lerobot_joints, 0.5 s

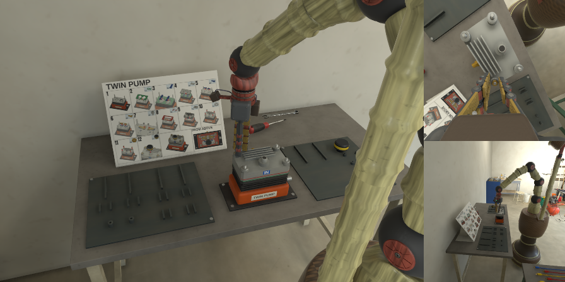R joints -23 4 31 95 0 49 135, 514 208 971, 0 0 -100, -93 38 0, 22. Torso joints 175. Base. Camera -275 417 1582, 80 -12 -59, -15 -99 0
{"j1.pos": -23.2, "j2.pos": 4.4, "j3.pos": 30.7, "j4.pos": 95.4, "j5.pos": 0.0, "j6.pos": 49.1, "j7.pos": 135.3, "grip.pos": 17, "t1.pos": 175.1, "forward.pos": 0.0, "left.pos": 0.0, "turn_left.pos": 0.0}

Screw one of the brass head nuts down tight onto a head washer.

{"j1.pos": -23.0, "j2.pos": 5.3, "j3.pos": 30.4, "j4.pos": 94.5, "j5.pos": 0.2, "j6.pos": 49.5, "j7.pos": 68.0, "grip.pos": 17, "t1.pos": 175.1, "forward.pos": 0.0, "left.pos": 0.0, "turn_left.pos": 0.0}
